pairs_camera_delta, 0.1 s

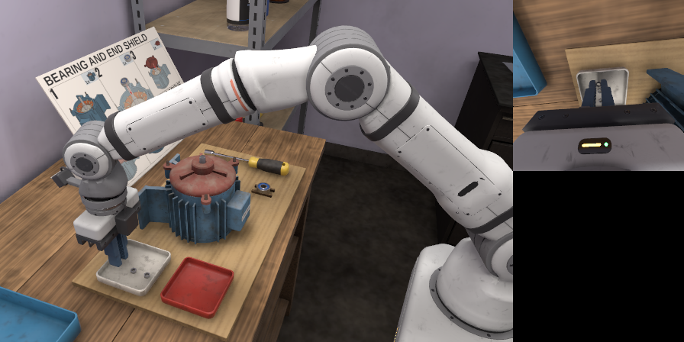R -248 152 727, -4 82 57, 34 -53 78, 9. Camera 602, 5 -82 -57

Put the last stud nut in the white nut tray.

position x=-1 y=+13 z=+9 grip=-9
